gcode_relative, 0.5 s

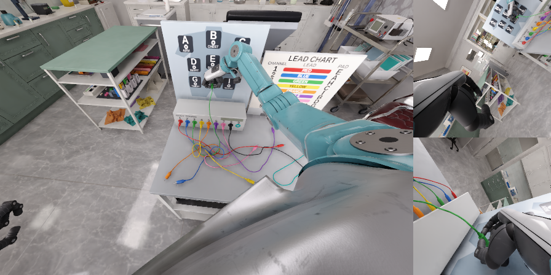R 635 -416 195, 26 -21 -94, 64 77 0, 1, tips 15 36 105, 18 59 108, 6 45 63. L 429 338 182, 55 -6 -83, -71 50 -50, 13, tips 18 -27 107, 17 -67 108, 7 -43 74. Base. Head -33 52. Camera 117 -41 598, 51 -34 -79, -55 -84 0

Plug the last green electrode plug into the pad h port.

T1 G91 G1 X5.3 Y-0.5 Z-2.6 A0.0 B0.0 C0.0 S0.0
T2 G91 G1 X0.0 Y0.0 Z0.0 A0.0 B0.0 C0.0 S12.5
